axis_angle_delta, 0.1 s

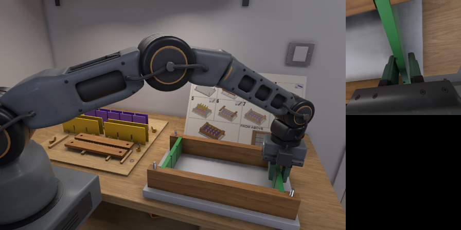R 381 -521 70, 0 0 -100, -1 -100 0, 24. Base. Camera -201 -400 463, 88 27 -39, 30 -96 1

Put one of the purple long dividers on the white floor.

position: 0.0 0.0 0.7; rotation: 0.04 -0.84 -0.54 0.1
base: 0.0 0.0 0.0
